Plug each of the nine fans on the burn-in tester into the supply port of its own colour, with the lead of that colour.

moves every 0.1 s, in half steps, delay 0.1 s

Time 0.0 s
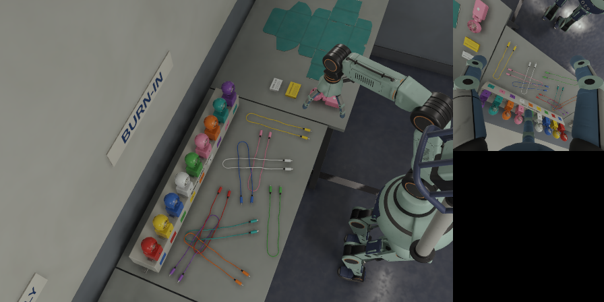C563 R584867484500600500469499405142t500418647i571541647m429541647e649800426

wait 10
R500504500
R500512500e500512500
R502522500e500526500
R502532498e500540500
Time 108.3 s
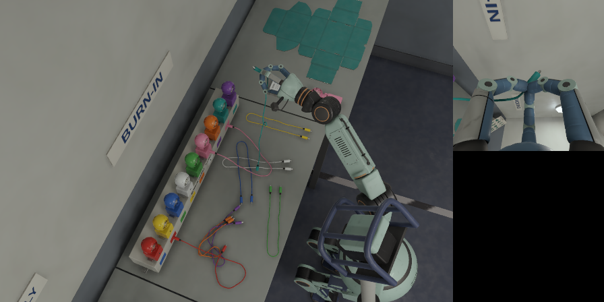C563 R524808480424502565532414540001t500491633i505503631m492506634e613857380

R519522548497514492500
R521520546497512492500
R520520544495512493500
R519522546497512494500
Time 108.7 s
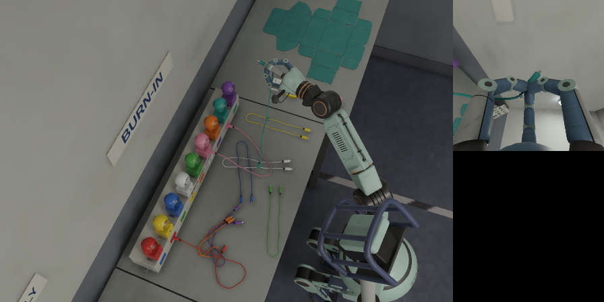C563 R527813489429507570531414540001t500491633i505503631m492506634e610857384

R519522546497512494500
R519520546497512494500
R519524546495510493500
R516550540491506493500
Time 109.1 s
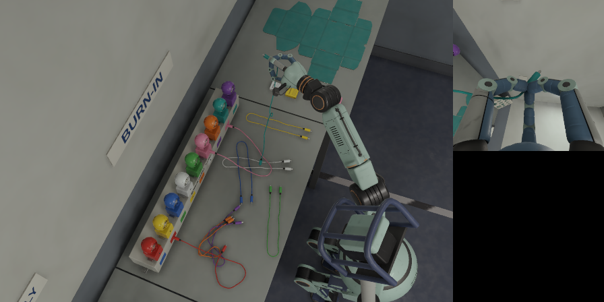C563 R532818500436513576530414540001t500491633i505503631m492506634e608858389

R512578535485504492500
R509592531483504492500
R505596529481502492500m511492491
R503598528481500494500
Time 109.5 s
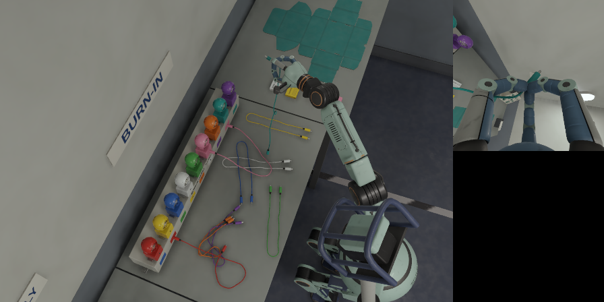C563 R534835507439524576527417548001t500491633i505503631m492506634e608858390

R503596528482498494500
R499596526482498494500m510492491
R497598526481498494500
R495596526481498494500
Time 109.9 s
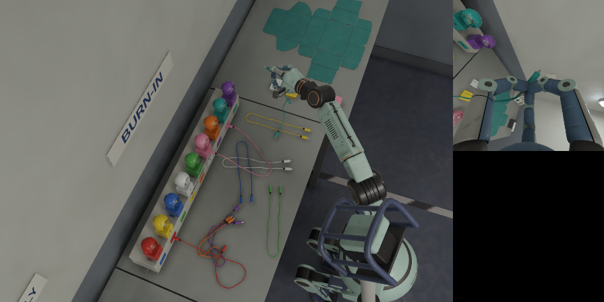C563 R535856512440537571523423559000t500491633i505503631m493506634e607859393

R495598526482498496500
R491596525482496496500
R489600525482496496500
R487600525482496496500
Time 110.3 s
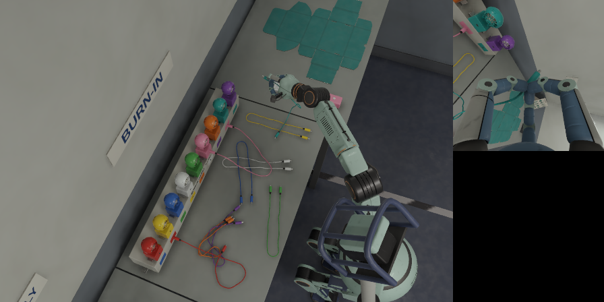C563 R533878518440548564519431570000t500491633i505503631m493506634e605861399

R488596523484496496500
R486596523484496498500
R484598522484496498500
R484596522486496499500
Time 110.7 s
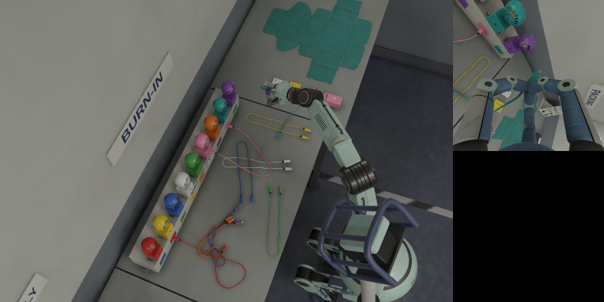C563 R530902523439557555515441579001t500491633i505503631m493506634e602864408

R482598522486496499500
R480596522486496499500
R478594522486496499500
R476596522488494499500
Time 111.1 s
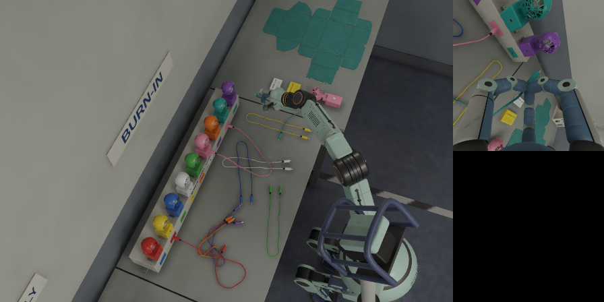C563 R525924527438563546512450585001t500491633i505503631m493506634e597870419

R472594521488494499500
R470594521490496499500
R470592521490496499500
R466592521492496499500
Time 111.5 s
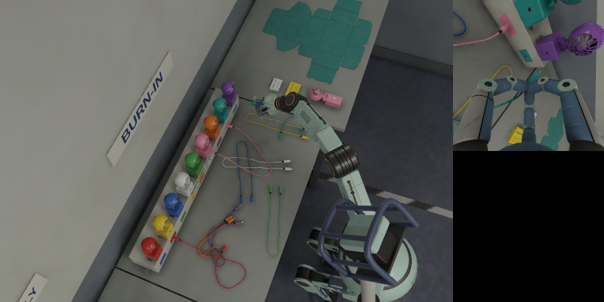C563 R519945532437567539509457590001t500491633i505503631m493506634e592880430

R464590520492494499500
R466578519494496499500
R470560515496496500500
R481532506
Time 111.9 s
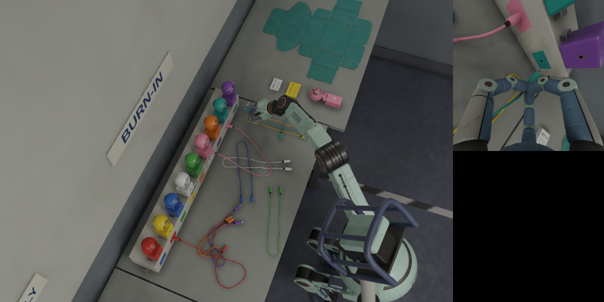C563 R511962536436570533505461592001t500491633i505503631m493506634e587891440

R496510502
R502500500
hold
hold
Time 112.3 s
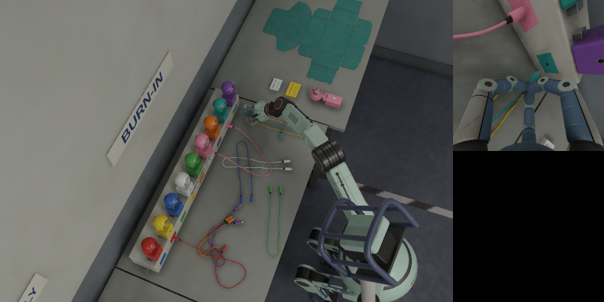C563 R511963536436570533505461592001t500491633i505503631m493506634e587892440

hold
hold
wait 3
R491498505500502498500
R483496510500504496500
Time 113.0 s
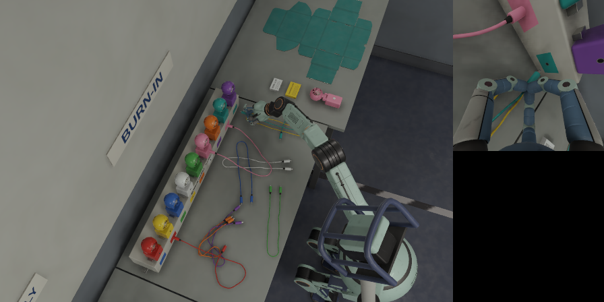C563 R510963536437570533505461592001t500491633i505503631m493506634e586893441

R479496512500504496500
R481496510500504496500
R485500509
R491504509
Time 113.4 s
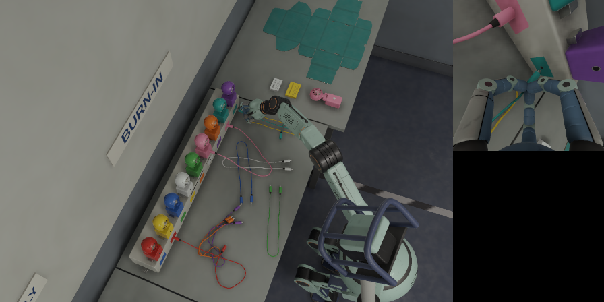C563 R506962538440572535506461592001t500491633i505503631m493506634e584896442

R495508510
R495506508
R494502503
R492498503
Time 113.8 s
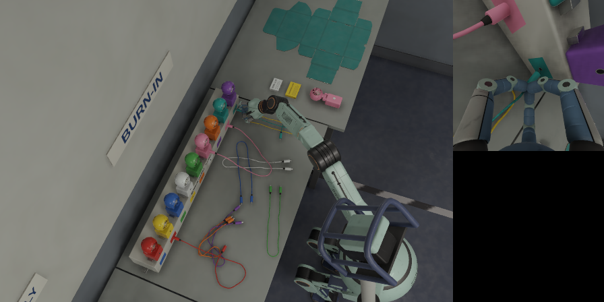C563 R505964540440572535506461592001t500491633i505503631m493506634e583898444

R490498503
R488498503t500509494i492496494m512492490
R485500505t500510493i491495493m513491489
R485500507t500511492i490494492m514490488
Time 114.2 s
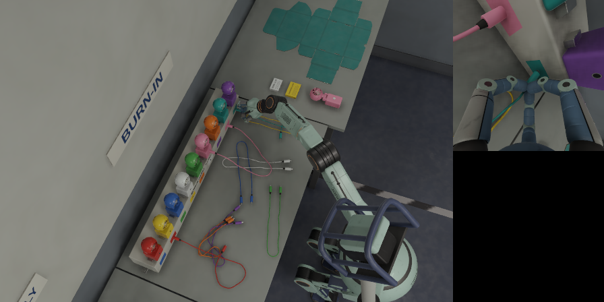C563 R504963540440572535506461592001t500491633i505503631m492506634e583900444

R483500506
R483502506
R487500505
hold
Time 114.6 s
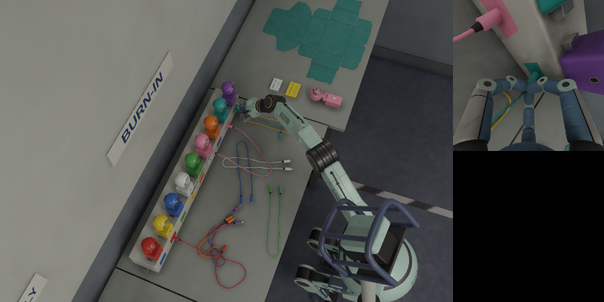C563 R503963541440572535506461592001t500490633i505502630m492505634e582901445

R492502503
R498502502
R502502498
R506502497
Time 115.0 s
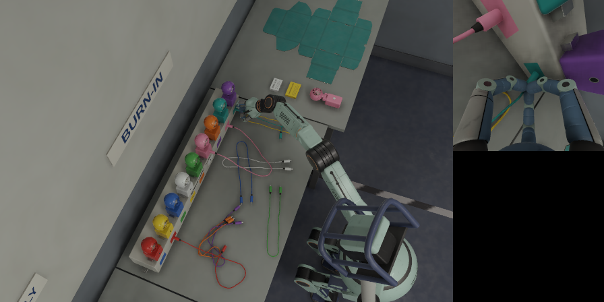C563 R503963540439572535506461592000t500490633i505502631m492506634e582900444

R504500498t500510493i492496493m512492489
R500500502t500508494i493497495m510492491
hold
hold
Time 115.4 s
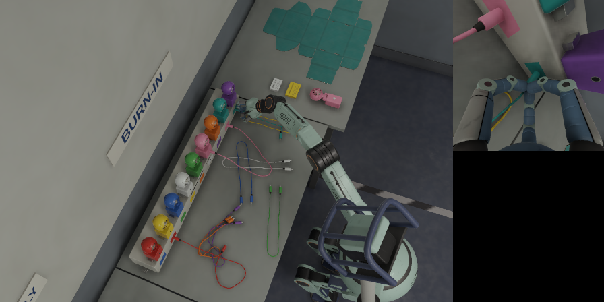C563 R503963541439572535506461592000t500490633i505502631m493506634e583900444

hold
R500500500t500507495i495497496m509493492
Rt500500497i501501499m502497495
Rt500493500i509506501m493502498
Rt500490501i511507502m490504499
Rt500490501m490505500
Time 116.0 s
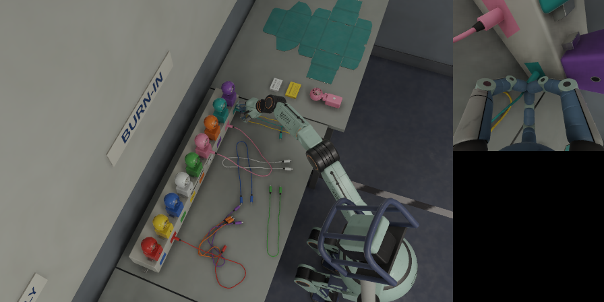C563 R503963541439572535506461592011t500485633i511506631m489507632e583900444

Rt500495500m494503501
Rm498501500
Ri501501500
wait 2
R511492493
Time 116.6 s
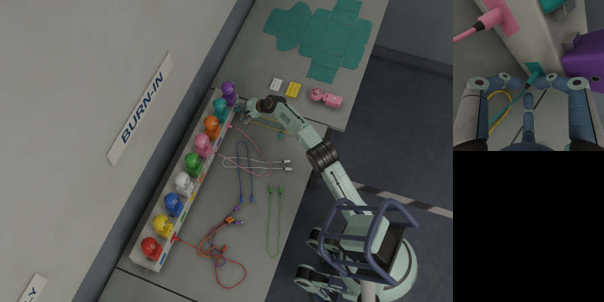C563 R503963541439572535506461592023t500480633i516510633m483510632e583900444

R528480485
R532470465496504496500
R520470440487510489500
R504474418484514484500
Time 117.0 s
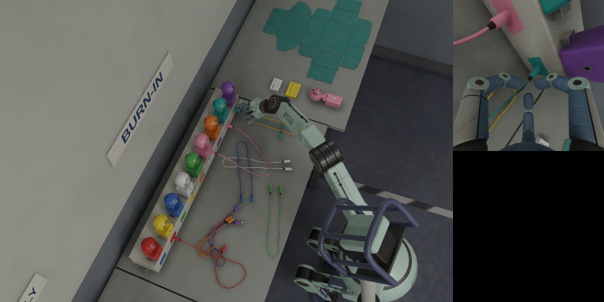C563 R508958533443575534508464593023t500480633i516510633m483510632e585890437

R496474405486512482500
R488476398487510485500
R485476394487508485500
R482478396489506485500
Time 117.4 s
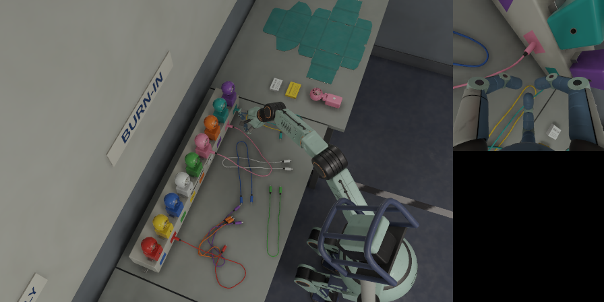C563 R507953511454584531512472595023t500480633i517510633m483510632e585879424

R482478396493506487500
R482478396495504489500
R480476395497504490500
R480478397499502490500
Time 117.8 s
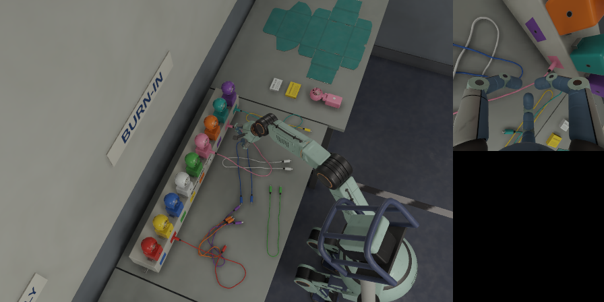C563 R504949492462588529513474596023t500480633i517510633m483510632e587872411

R478480395499502492500
R480480397501500494500
R480480397
R478478397502498496500
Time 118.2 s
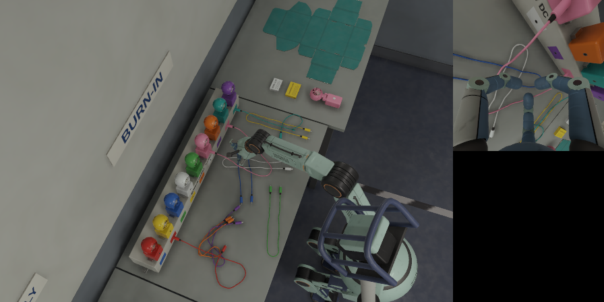C563 R499944469467589531512472595023t500480633i517510633m483510632e590866400

R478480397504498496500
R480482399504496500500
R480480399504496502500
R478480397506496503500
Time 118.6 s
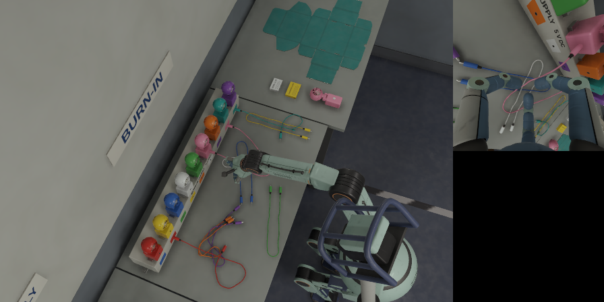C563 R495940447467588533510469594023t500480633i517510633m483510632e595863393

R477482395506494505500
R478480397505494507500
R480482399503494506500
R478482399503492508500
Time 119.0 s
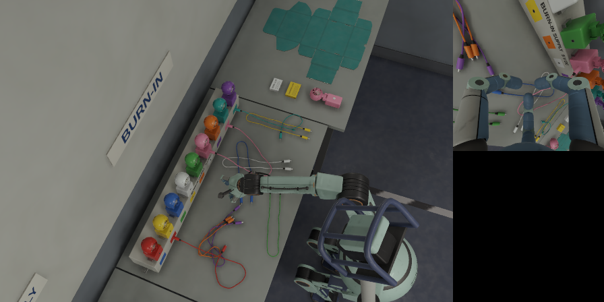C563 R490935424462585536508464593023t500480633i517510633m483510632e598861389

R476482397505492511500
R478482399505492513500
R478482397505492515500
R478482399502494516500
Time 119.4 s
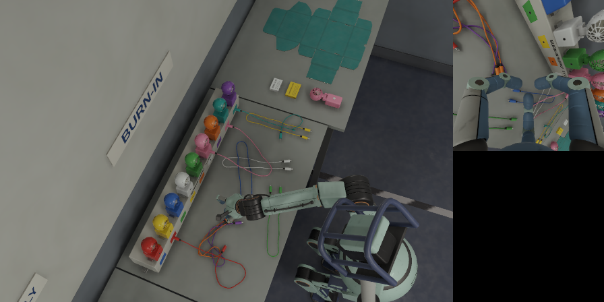C563 R485931401454580537506461592023t500480633i517510633m483510632e599861387

R478482397502494518500
R479484405502494518500
R482486420501492514500
R487490446499494510500
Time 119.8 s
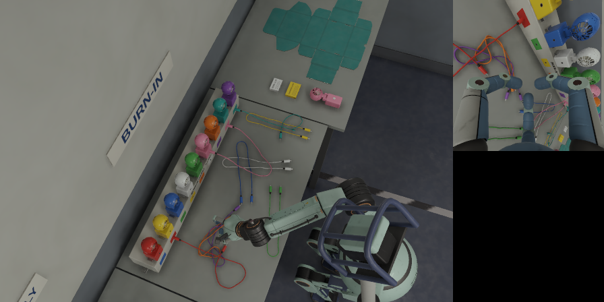C563 R480927378441573536507460591023t500480633i517510633m483510632e597861384

R494496475
R499500494
hold
hold
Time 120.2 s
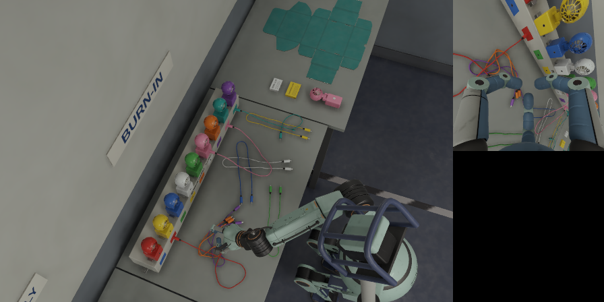C563 R479926375439571535506461592023t500480633i517510633m483510632e597861383

hold
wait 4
R512502523498506498500t500496500i504502500m496502500
R525506549497512494500
R537510570495520491500
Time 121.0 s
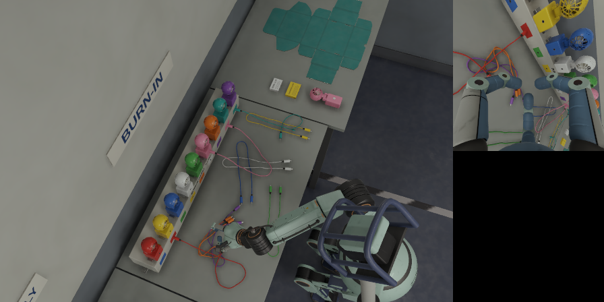C563 R483927382443574537511462592030t500477633i519511633m480511632e598861385

R544512585493526491500
R547514591491530491500
R549516593489532489500
R549518591489532489500
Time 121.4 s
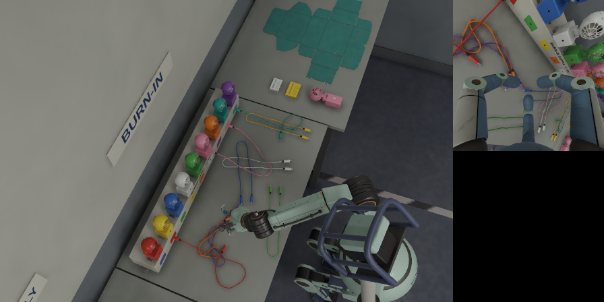C563 R492930399456579542526467591032t500476633i520512633m479512632e603859387

R547518591491532489500
R547518591491534489500
R545520587489534491500
R545520587489534491500
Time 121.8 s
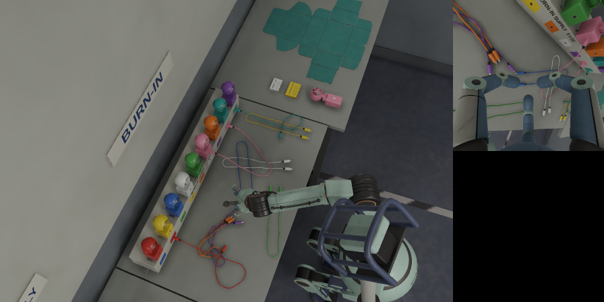C563 R503935419473586544546471584032t500476633i520512633m479512632e605859388

R544520585491536491500
R542520585491536493500
R542520583488534495500
R544520583488534495500
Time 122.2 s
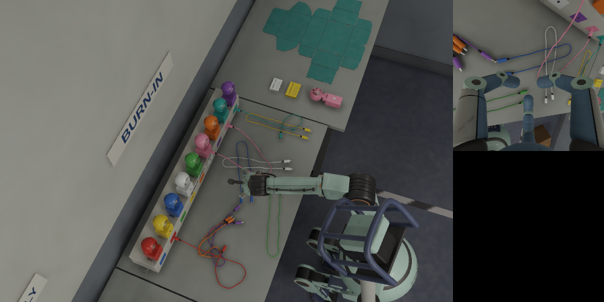C563 R513939438488590541565475572032t500476633i520512633m479512632e602860390

R542522583488534495500
R540522582488534497500
R542522583488534497500
R542522581488534499500
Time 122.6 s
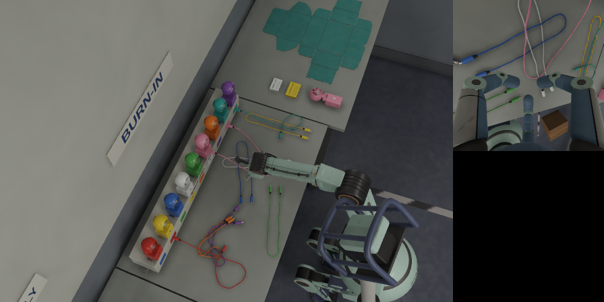C563 R522944455501594534581480555032t500476633i520512633m479512632e596863395

R544524583488536499500
R544526585488534501500
R543526587488534503500
R544526585487534505500
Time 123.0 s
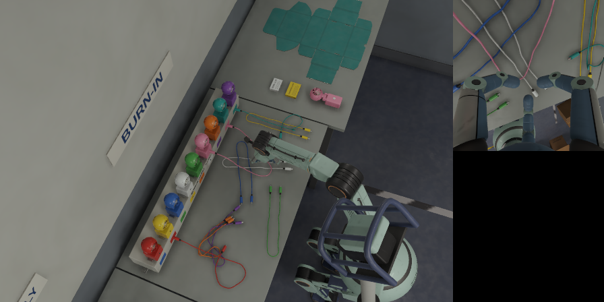C563 R533950476508597521594486531032t500476633i520512633m479512632e591867404

R546528585487532505500
R547530587487532507500
R547534589487532509500
R545536587487530511500
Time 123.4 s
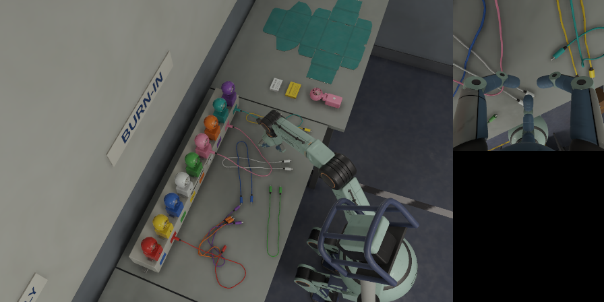C563 R542956493506599510599492511032t500476633i520512633m479512632e588874418

R544540585487528511500
R537542570489522509500
R529542553491516507500
R515524528498508504500
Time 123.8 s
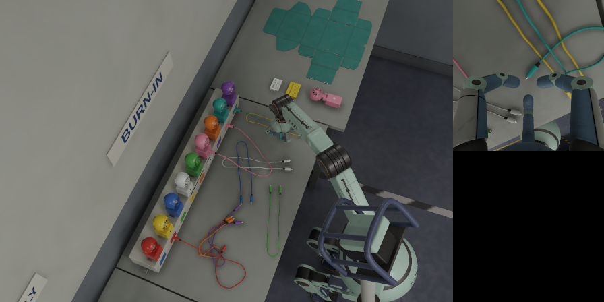C563 R550966509500600500600500493032t500476633i520512633m479512632e589883432

R505508507
hold
hold
hold
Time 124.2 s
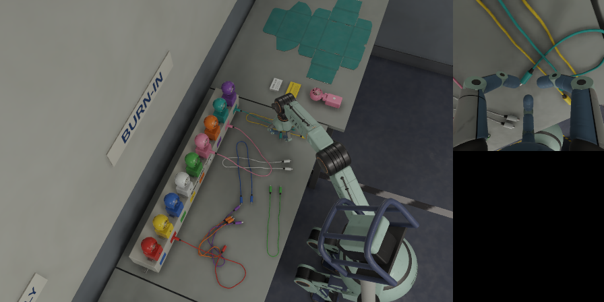C563 R550966509500600500600500493032t500476633i520512633m479512632e589883433

hold
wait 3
R500514500498510500500
R500528498498516500500
R500530500500512500500
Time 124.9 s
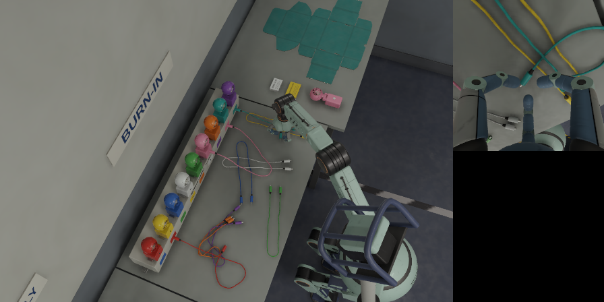C563 R550969509500600500599500487032t500476633i520512633m479512632e588884434

R500522500500504500500t500506500i496497500m504498500
R500516500
R500514500i495497500m504498500
Rt500504500i495498500m504498500
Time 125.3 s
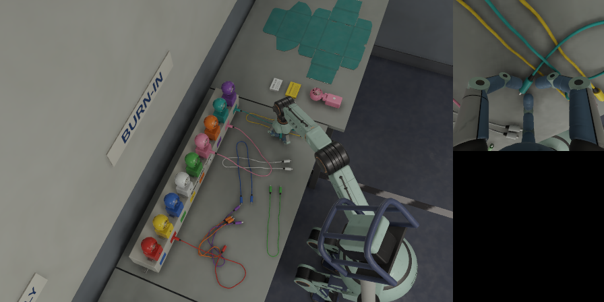C563 R551973509500600500599500485022t500482633i516509633m483510632e588885434

R500504498t500503500i495498500m504498500
Rt500503500i495498500m504498500
R500502500t500498500i500499500m502499500
Rt500501498i497498497m503498497
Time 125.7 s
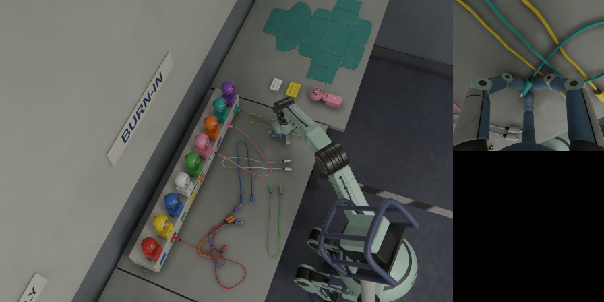C563 R551973509500600500599500485017t500483633i513508633m485509633e588885434

Rt500504497i494496495m506496495
Rt500507496i492495494m508495494
R500498500t500504498i496498498m504497498
R500494500t500505498i499498500
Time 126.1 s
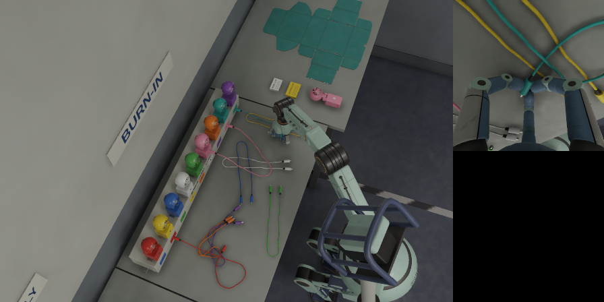C563 R550974509500600500599500485012t500484632i509507630m488508631e588885434

R500488500
R500486500m503496498
R500486500
R500490500
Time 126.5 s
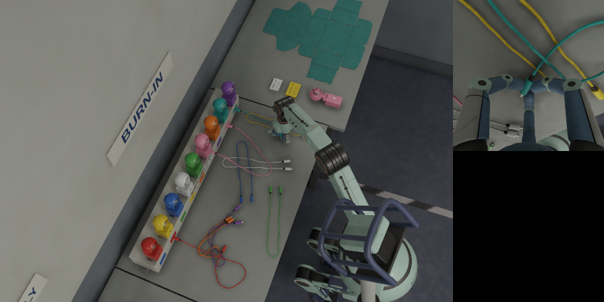C563 R550971509500600500599500485012t500484632i510507631m488508631e588885434

R500492500
hold
hold
hold
R498478496504500502500
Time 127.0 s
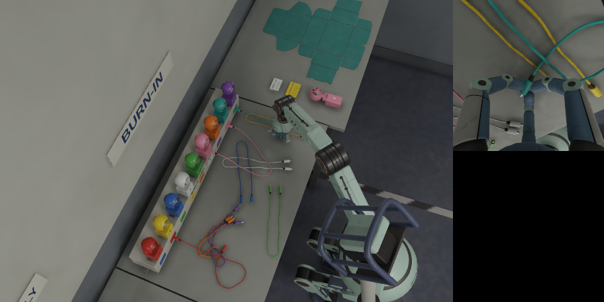C563 R550970509500600500599500485012t500484632i510507631m488508631e588884434

R499458490508502503500
R497450474508504505500t500505497i500496499m502495498
R492458457508504505500
R488480444
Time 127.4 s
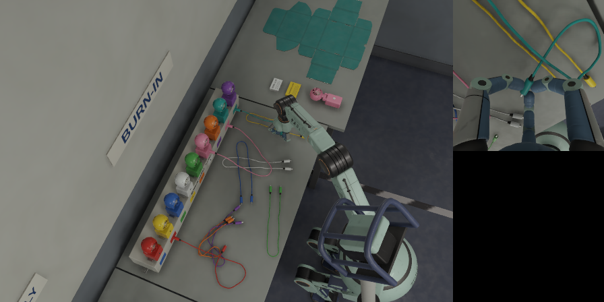C563 R550961503497600505598504483013t500484632i510507631m488508631e591877425

R486506438500502500500
R489536449496502498500
R492552463492500497500
R494552481490500495500
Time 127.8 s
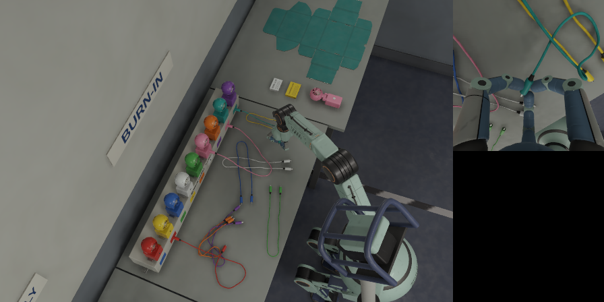C563 R547966492498600503598503482013t500484632i510507631m488508632e590874420

R497544492492500495500t500504497i500498500m502496498
R500526498t500501499i500499500m501499499
R500508500498500500500t500499500i501501500m499501500
Rt500497500i503502500m497502500
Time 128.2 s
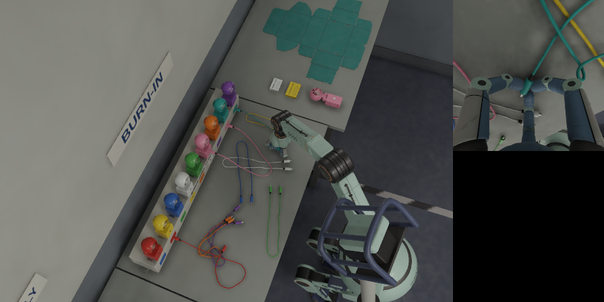C563 R547973491500600500598500482013t500483632i510507631m488508632e589876422

R500500500t500496500i505502500m495502500
Rt500496500i504502500
Rt500498500i505502501
Ri504502501m499500501
